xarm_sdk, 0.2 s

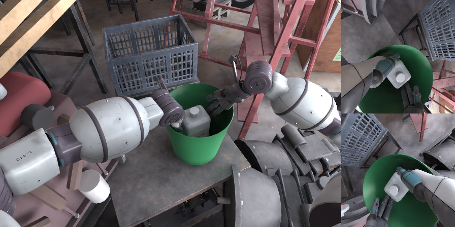R 585 -314 280, 36 85 -38, 17 -46 -87, 29, tips 72 128 92, 37 172 125, 6 184 132. L 595 -307 285, -11 -92 -38, -34 -32 88, 29, tips 72 -128 92, 37 -172 126, 6 -183 132. Camera 217 84 946, 51 -36 -78, -63 -77 -6
right.set_servo_cartesian([584.7, -313.7, 279.5, -113.3, -18.2, -15.4])
right.set_gripper_position(209)
right.move_thumb(72.0, 128.0, 91.6)
right.move_index(37.0, 171.7, 125.5)
right.move_middle(6.1, 183.5, 132.3)
left.set_servo_cartesian([595.1, -306.5, 284.9, 113.4, -16.0, -13.9])
left.set_gripper_position(209)
left.move_thumb(72.3, -128.1, 91.7)
left.move_index(37.1, -172.0, 125.8)
left.move_middle(6.2, -183.4, 132.3)

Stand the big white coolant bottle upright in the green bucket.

right.set_servo_cartesian([583.7, -310.3, 283.5, -113.3, -18.7, -15.4])
right.set_gripper_position(85)
right.move_thumb(72.8, 128.5, 91.6)
right.move_index(36.8, 169.7, 127.4)
right.move_middle(8.4, 162.3, 149.3)
left.set_servo_cartesian([590.7, -310.5, 289.1, 112.9, -16.0, -13.8])
left.set_gripper_position(89)
left.move_thumb(72.2, -128.1, 91.7)
left.move_index(36.1, -173.0, 123.8)
left.move_middle(6.8, -157.0, 151.4)
